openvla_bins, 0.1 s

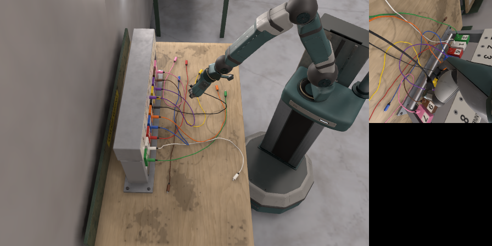R 39 -164 1459, -36 -15 92, -52 85 -6, 2, tips 18 34 106, 18 58 108, 6 45 63. Base. Camera 1340, 0 -54 -84

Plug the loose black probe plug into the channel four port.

120 138 114 132 123 115 0 128 128 128 128 128 128 128 128 128 128 128 128
